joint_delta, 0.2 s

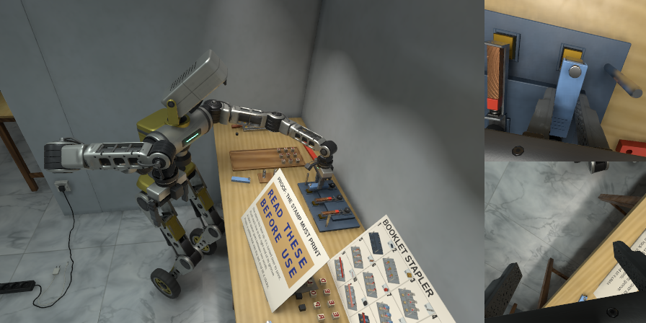R joints 3 124 20 111 130 -96 29, 317 -340 328, 0 0 -100, 0 100 0, 110. L joints 80 35 -79 49 80 -88 55, 587 329 57, 0 0 -100, -66 75 0, 24. Torso joints 368. Base. Camera 804 -753 1009, -40 67 -63, 84 54 4

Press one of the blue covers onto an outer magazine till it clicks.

L494498500495498506498493 B500500500
